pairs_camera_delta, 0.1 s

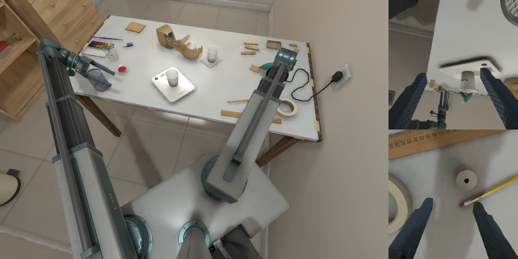R 356 -169 850, 0 47 88, -88 -42 22, 60. L -412 -250 803, 75 32 59, -10 -81 57, 80. Camera 727, 0 -46 -89

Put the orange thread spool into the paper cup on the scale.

R: position x=-20 y=+10 z=-4 | L: position x=+0 y=+0 z=+0
